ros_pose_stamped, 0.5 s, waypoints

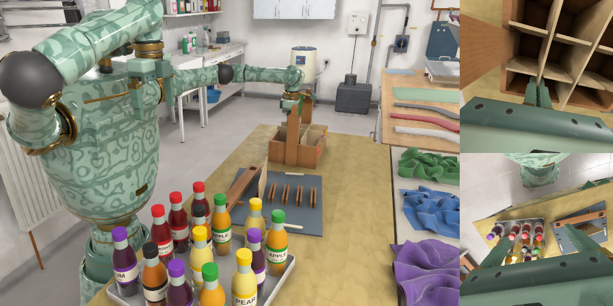R 333 -103 1207, 0 0 -100, 0 100 0, 110. L 493 571 952, 0 0 -100, 3 -100 0, 3. Base. Camera 826 -724 1440, -39 82 -42, 91 42 -2
right_pose: {position: {x: 0.3327, y: -0.1025, z: 1.2072}, orientation: {x: 0.000, y: -1.000, z: 0.000, w: 0.001}}
right_gripper: {position: 0.1100}
left_pose: {position: {x: 0.4929, y: 0.5713, z: 0.9517}, orientation: {x: -1.000, y: -0.013, z: 0.000, w: 0.001}}
left_gripper: {position: 0.0032}
base: {forward: 0.0000, left: 0.0000, turn_left: 0.000}

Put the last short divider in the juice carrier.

right_pose: {position: {x: 0.3327, y: -0.1024, z: 1.2074}, orientation: {x: 0.000, y: -1.000, z: 0.000, w: 0.000}}
left_pose: {position: {x: 0.4926, y: 0.5713, z: 0.9580}, orientation: {x: -1.000, y: -0.013, z: 0.000, w: 0.001}}
left_gripper: {position: 0.0162}
